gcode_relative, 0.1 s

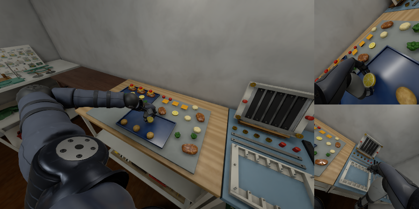R 334 -152 369, 0 0 -100, 100 0 0, 96, tips 15 -12 123, 21 106 124, 4 106 125, -13 107 122, -28 104 102. L 439 393 66, 0 0 -100, -100 -4 0, 40, tips 15 -16 124, 24 -71 125, 7 -72 125, -10 -41 61, -22 -40 56. Base. Camera 115 56 560, 59 50 -63, 65 -76 0

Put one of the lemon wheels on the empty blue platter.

T2 G91 G1 X-9.4 Y16.4 Z-1.7 A0.0 B0.0 C1.1 S25.9
